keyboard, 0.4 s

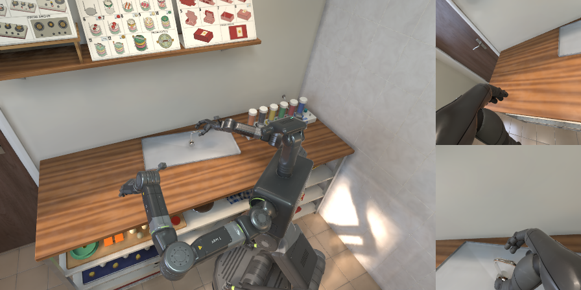R -76 1110 1344, -77 61 -20, -31 -9 95, 56, tips 15 11 124, 24 82 125, 7 82 125, -10 40 66, -21 39 59. L -303 955 694, 0 100 0, 86 0 -51, 96, tips 15 12 123, 21 -106 124, 4 -106 125, -13 -107 122, -28 -104 102. Base. Camera 2064, 3 68 74, 100 -4 0

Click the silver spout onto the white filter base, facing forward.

R> f60 w4 k1 q4 j1
